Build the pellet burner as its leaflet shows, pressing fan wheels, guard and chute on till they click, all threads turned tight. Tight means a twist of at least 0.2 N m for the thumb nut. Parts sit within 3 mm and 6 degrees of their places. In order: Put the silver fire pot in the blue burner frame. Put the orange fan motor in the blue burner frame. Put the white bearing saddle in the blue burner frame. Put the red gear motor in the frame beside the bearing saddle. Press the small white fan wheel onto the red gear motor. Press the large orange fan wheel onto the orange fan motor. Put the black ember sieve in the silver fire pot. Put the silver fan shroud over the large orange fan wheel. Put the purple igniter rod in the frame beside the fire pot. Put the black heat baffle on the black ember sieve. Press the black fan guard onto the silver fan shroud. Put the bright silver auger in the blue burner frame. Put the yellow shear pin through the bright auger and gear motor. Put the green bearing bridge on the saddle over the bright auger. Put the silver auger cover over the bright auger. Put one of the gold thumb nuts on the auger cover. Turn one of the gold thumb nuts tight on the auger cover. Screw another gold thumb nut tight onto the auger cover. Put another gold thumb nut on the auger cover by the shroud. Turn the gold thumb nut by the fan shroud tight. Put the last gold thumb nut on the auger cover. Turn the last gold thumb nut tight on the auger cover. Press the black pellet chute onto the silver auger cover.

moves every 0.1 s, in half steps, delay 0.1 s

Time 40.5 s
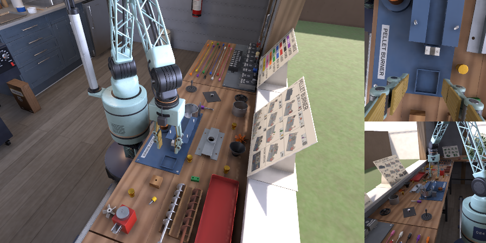C541 R488675408501600501595499470070e446511484

R445482378
R443482377496506502500
R445482378
R446484376496506502500
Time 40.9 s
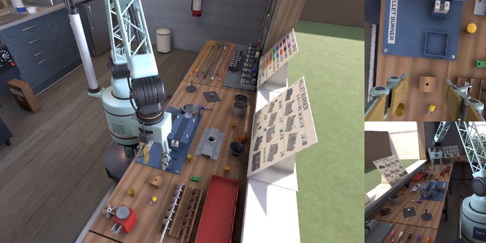C541 R476671383501600502594500466070e441517471

R443488377496506502500
R445490381
R450490389494504501500
R456494400
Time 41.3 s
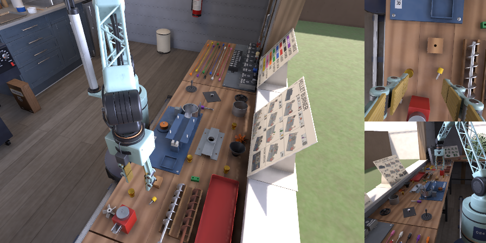C541 R464668358501600502593500463070e437525456

R462498417496504502500
R472502435
R481506453
R489506473494502501500
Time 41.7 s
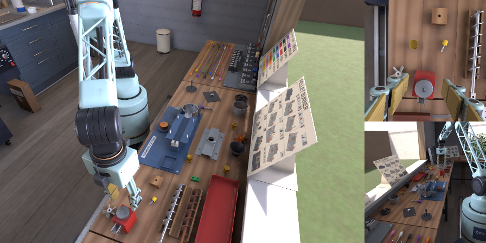C541 R456667340501600502592500461070e433534444

hold
R499502497
R500500500
hold
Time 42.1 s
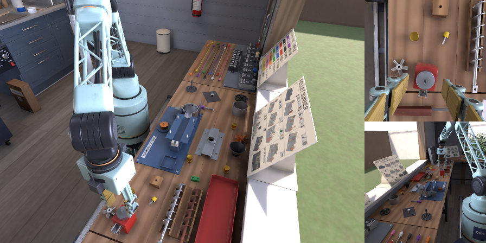C541 R455668337500600500592500460070e433535442

R500506500
R501520498500504500500
R501536498500506500500
R501546498
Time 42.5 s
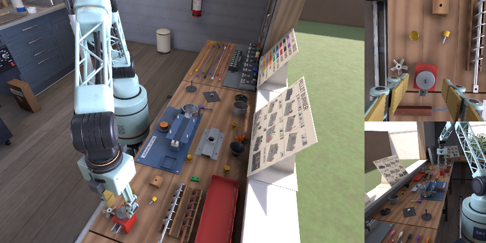C541 R455669337500600500591500459070e433536442

R500548500
R500548500
R500542500
R500536500
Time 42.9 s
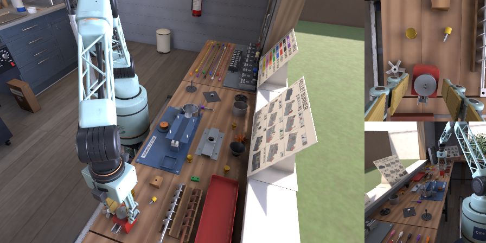C541 R455679336500600500591500458070e434539439

R500522500
R500508500
R500500500
hold
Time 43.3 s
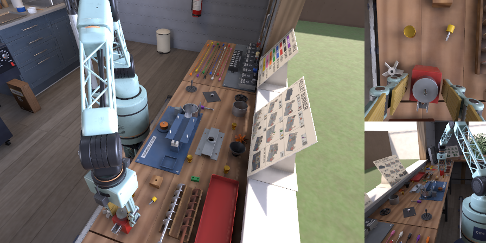C541 R455684336500600500591500458070e434541437

hold
R500500500500500500460
R500500500500500500460
R500500500500500500460
R500500500500500500460
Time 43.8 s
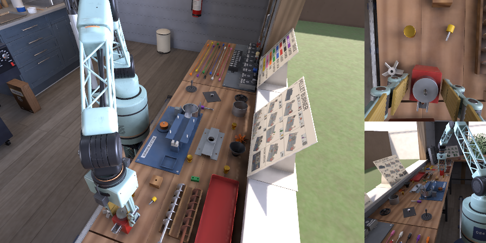C541 R455684336500600500591500458062e434541437

R500500500500500500460
R500500500500500500490
R501492503500502500490
R504478505500506500490
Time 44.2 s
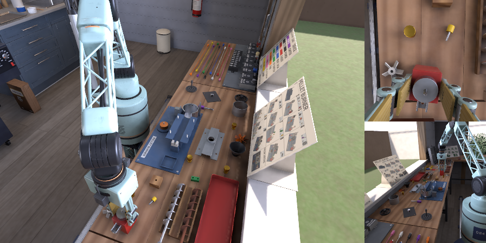C541 R455684336500600500591500458055e434541437

R507466514500516500500
R512464525500530500500
R517466538500548500500
R526466551502562501500
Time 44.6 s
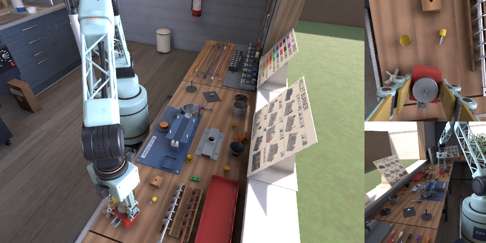C541 R456679340500600500582499443055e434537441

R529464561502572501500
R531468562502576501500
R531470565503576499500
R531480562503574499500
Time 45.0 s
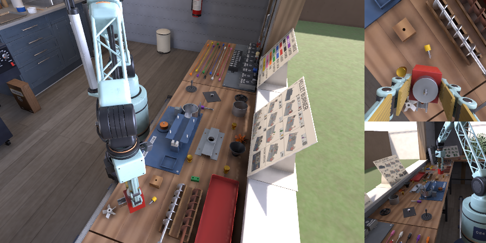C541 R463673353499600499542499409055e437529451

R531490562503574499500
R531496562503576499500
R530498563503576499500
R531498565501576498500
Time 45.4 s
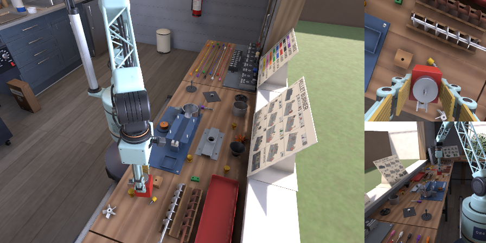C541 R469672365499600499488499401055e439523460

R530498563501576498500
R530496563503574499500
R530498563504574498500
R531500562504576498500
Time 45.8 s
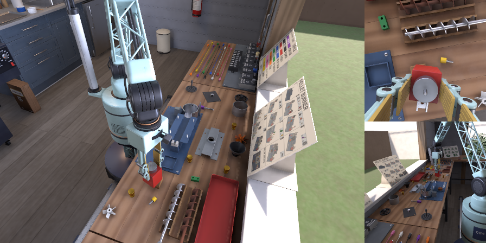C541 R476673379499600499437499422055e442518468

R531498562503576499500
R531500562503576499500
R531498562503574499500
R530500559501572498500
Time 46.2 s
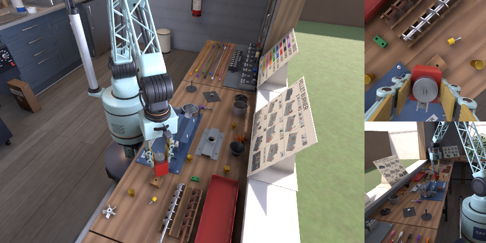C541 R483674392499600499405499468055e445515475

R526504554503566499500
R522504549503558499500
R519506540504548498500
R515508532504536498500
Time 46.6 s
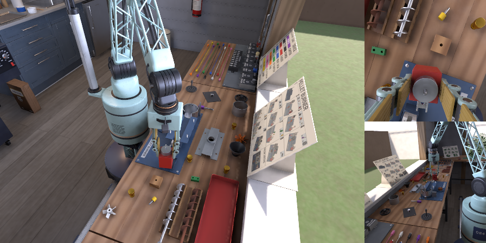C541 R488675402499600499401499513055e447513481

R508514520501524498500
R505514511500514500500
R501508506
hold
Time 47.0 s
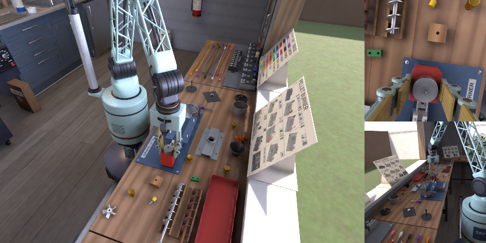C541 R490679406500600499404500529055e449513482

hold
hold
hold
R500498500
R500500500500498500500
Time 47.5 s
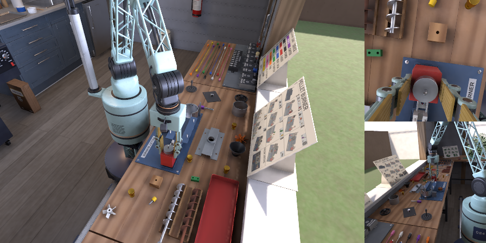C541 R490679406500600500404500529055e449513482

R501504498
R500504500
hold
R500500500
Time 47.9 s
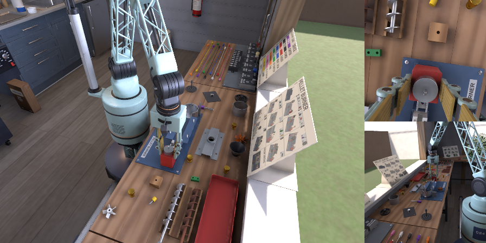C541 R490680406499600500404499528055e449513481

hold
hold
R499500497
R498500496
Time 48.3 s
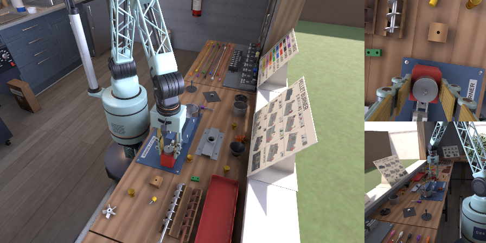C541 R490680406499600500404500528055e449513481

R501500496
R503500499
hold
R502500504
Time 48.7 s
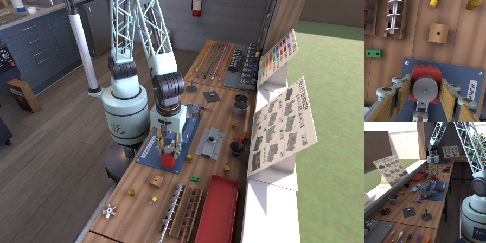C541 R490680406500600500404500528055e449513481

R499500504
hold
R498500503
R496500502
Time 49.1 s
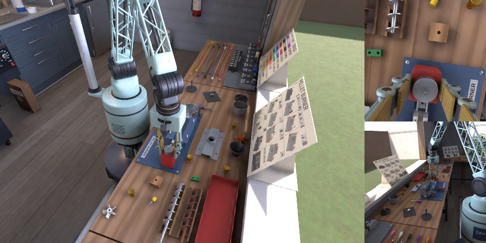C541 R490680406500600499404500528055e449513481

R494500501
R497500498
R498496496
R501494496
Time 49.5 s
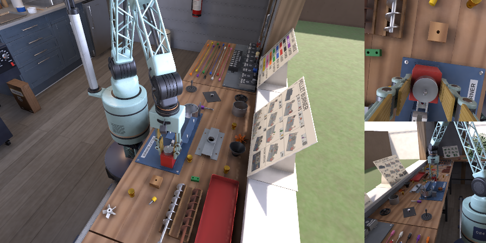C541 R490681406501600500404501528055e449513481

R501494498
R503496499
hold
hold
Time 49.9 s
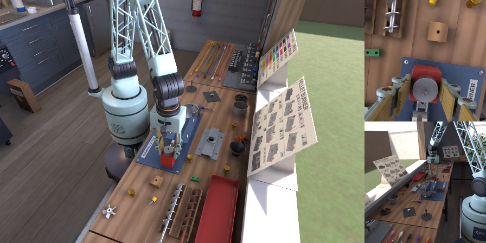C541 R490681406500600500404500528055e449514480

hold
hold
hold
R499494497
hold
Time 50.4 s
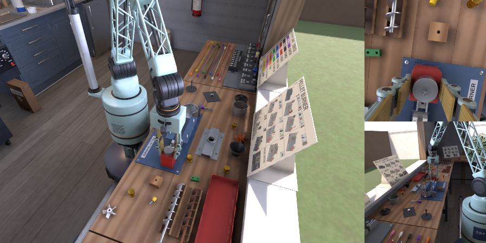C541 R490681406500600500404500528055e449514480

hold
R498500499
R498504499
R498506499
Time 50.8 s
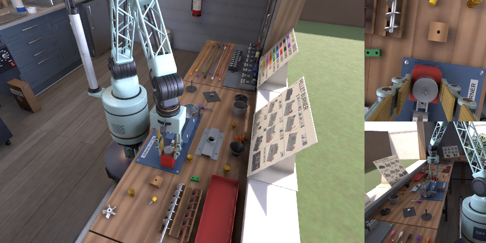C541 R490681406500600501404500529055e449514480

R499506497
hold
hold
hold
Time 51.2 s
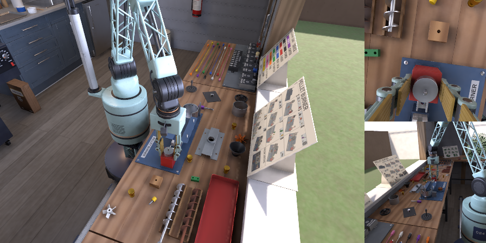C541 R490683406500600501404500528055e450514479

R501502498498498499512
hold
hold
hold
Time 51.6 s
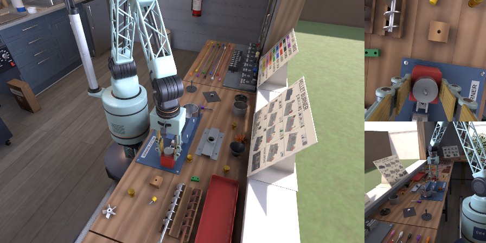C541 R490683406500600500404500528062e450514479

hold
hold
R499496502
R500478500
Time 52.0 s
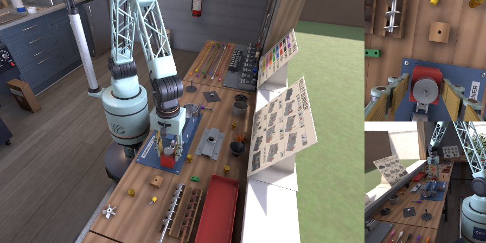C541 R490683406500600500404500528068e450514479

R498458499
R497442498
R494442494
R485456483502496501500
